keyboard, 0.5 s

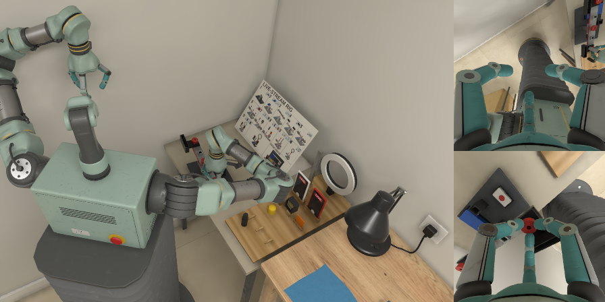R 19 1173 931, 0 100 0, -70 0 -72, 21, tips 0 -19 146, 16 9 145, -16 10 145. L -407 769 965, 0 100 -1, 83 1 56, 59, tips 0 38 139, 32 -19 139, -32 -19 139. Base. Camera 1340, 4 73 68, 100 -6 0

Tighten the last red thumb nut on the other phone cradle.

R> d1 z5 thumb 0 -6 2 index 7 2 2 middle -5 4 2
